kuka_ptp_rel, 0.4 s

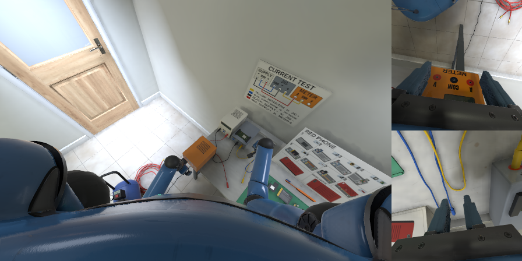R joints 17 4 89 -9 -74 28, 499 -380 67, 26 -24 -94, 69 73 1, 28. L joints -19 -22 114 5 -77 -20, 329 109 64, 20 -16 -97, 62 78 0, 94. Torso joints 795. Base. Camera 98 8 906, 52 6 -85, 12 -99 0

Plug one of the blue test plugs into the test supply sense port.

R: PTP_REL {A1 6.31, A2 9.45, A3 -12.07, A4 1.82, A5 3.00, A6 -5.22}
